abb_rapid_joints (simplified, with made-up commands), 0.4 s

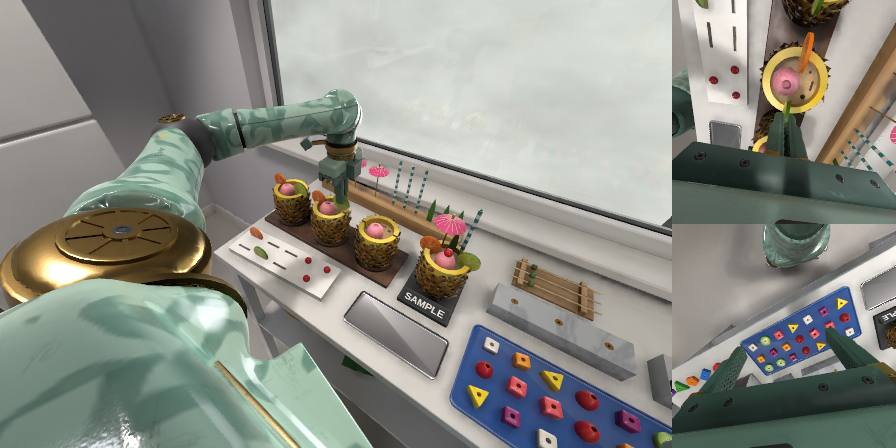R joints 108 45 -94 124 -114 108 -136, 375 -165 251, 0 1 -100, 0 100 1, 110. L joints 74 75 -68 95 120 -111 -20, 446 471 176, 2 0 -100, 96 27 2, 4. Torso joints 366. Base. Head 52 42. Camera 108 65 568, 46 58 -68, 78 -62 0
T_ROB_R: MoveAbsJ [108.4,45.4,-93.6,124.4,-114.1,108.2,-136.0], v10, fine, tool0;
T_ROB_R: g_MoveTo 110.0;
T_ROB_L: MoveAbsJ [74.4,74.9,-67.8,94.6,120.5,-110.7,-20.1], v10, fine, tool0;
T_ROB_L: g_MoveTo 3.5;
Set_torso [365.7];
Set_base [0.0,0.0,0.0];
Set_head [51.6,42.4];

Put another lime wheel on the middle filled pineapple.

T_ROB_R: MoveAbsJ [108.4,45.4,-93.6,124.5,-114.1,108.2,-135.9], v10, fine, tool0;
T_ROB_L: MoveAbsJ [73.1,72.9,-68.1,92.0,118.4,-109.2,-21.1], v50, fine, tool0;
T_ROB_L: g_MoveTo 0.5;
Set_head [51.5,42.5];
